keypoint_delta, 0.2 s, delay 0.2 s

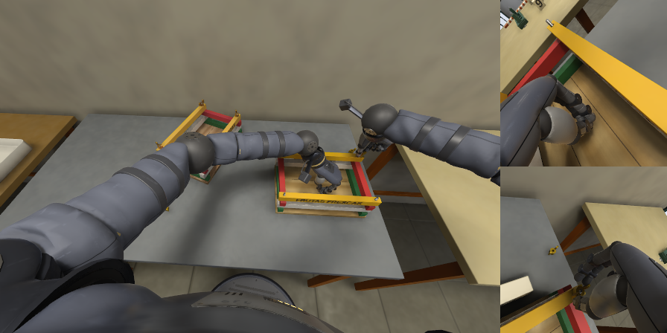R 382 495 430, -1 100 0, 82 1 57, 18, tips 11 29 125, 23 61 126, 7 63 126, -10 40 66, -21 39 60. L 256 596 332, 1 100 0, -95 1 30, 0, tips 15 -42 124, 23 -49 125, 7 -49 125, -10 -43 56, -22 -42 51. Base. Camera 624, 0 81 59, 100 0 0

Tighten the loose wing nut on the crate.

R505503503507500522492499475t511509498i500500500m498494498r500500500l500500500 L498518501496500500496501500t501488496i498506498m499505497r500501501l500500500 B500500500
